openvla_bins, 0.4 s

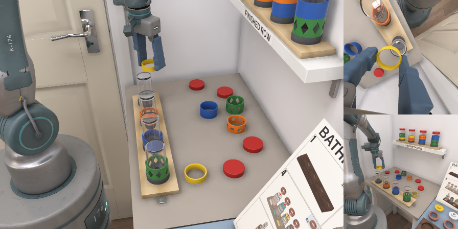R -86 -165 1045, 3 79 61, -77 -37 51, 55. Camera 639, -5 -80 -59

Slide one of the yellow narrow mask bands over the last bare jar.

112 134 129 128 128 128 139
